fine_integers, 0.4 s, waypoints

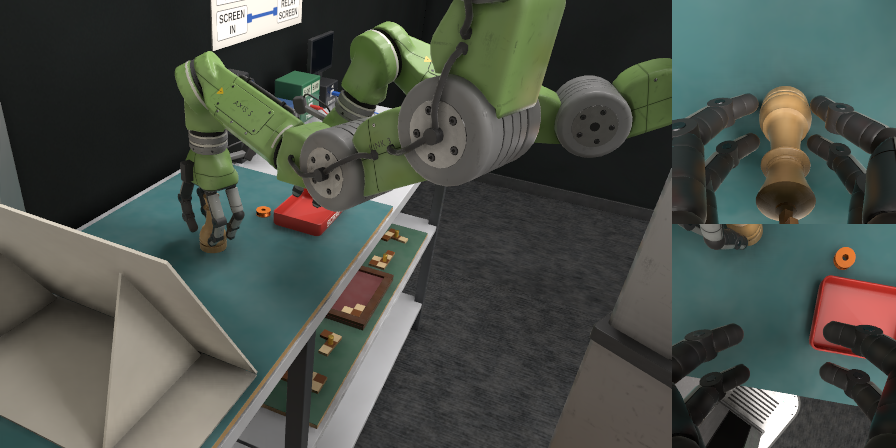R 439 105 928, 29 23 -93, 63 -78 0, 58, tips 18 -37 138, 18 37 138, -18 37 138, -18 -37 138. L 531 245 849, 0 0 -100, -100 -9 0, 40, tips 18 28 146, 18 -28 147, -18 -29 146, -18 29 146. Base. Camera -225 635 1352, 65 -58 -50, -63 -77 7
43889,10474,92788,-27983,-9958,-5343,5775,1842,-3700,13782,1842,3675,13782,-1842,3676,13782,-1842,-3681,13781,53138,24528,84872,-23161,21172,-49,4007,1830,2777,14641,1842,-2830,14653,-1842,-2853,14643,-1842,2854,14634,0,0,0

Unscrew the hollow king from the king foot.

43884,10473,92773,-27984,-9959,-5342,5780,1842,-3764,13822,1842,3708,13788,-1842,3709,13788,-1842,-3714,13787,53159,24568,84879,-10920,29441,21,4006,1830,2775,14646,1842,-2836,14635,-1842,-2844,14649,-1842,2914,14632,-3,9,-4
